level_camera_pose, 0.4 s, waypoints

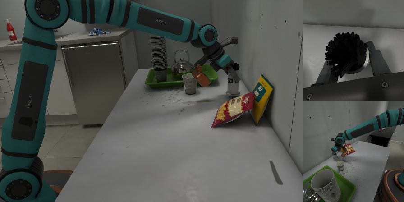R 307 343 996, 56 82 9, 16 0 -99, 44. Camera 431, -4 38 92, 99 11 0
R577586499556582509516500401044

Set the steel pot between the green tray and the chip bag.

R581589499557582509516500401033
